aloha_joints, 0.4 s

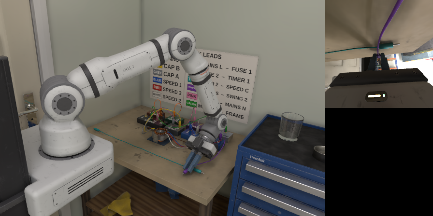R joints 30 64 90 -16 75 -9, 394 -259 26, -75 12 -65, -16 -99 1, 11. Torso joints 602. Base. Camera -376 -642 602, 78 52 -36, 56 -82 3
[0.519, 1.111, 1.563, -0.280, 1.303, -0.158, 0.10, 0.602, 0.000, 0.000, 0.000]

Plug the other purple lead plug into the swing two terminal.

[0.504, 0.889, 1.680, -0.235, 1.242, -0.269, 0.00, 0.602, 0.000, 0.000, 0.000]
